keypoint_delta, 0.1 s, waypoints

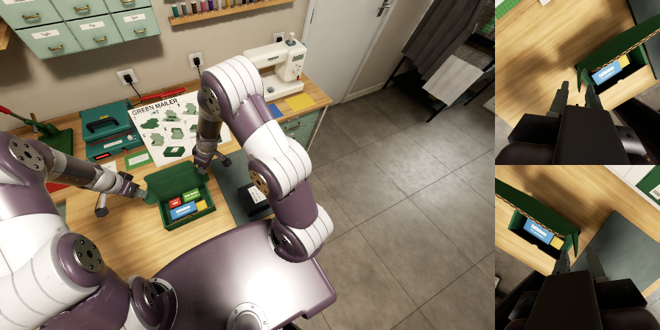R -172 667 413, -24 97 3, 34 5 94, 34. L -402 667 301, 11 97 20, 95 -4 -31, 34. Base. Camera 871, 0 84 54, 100 0 0

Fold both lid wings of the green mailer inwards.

R520513524486490479460493484 L471512495524491498535494521 B500499500
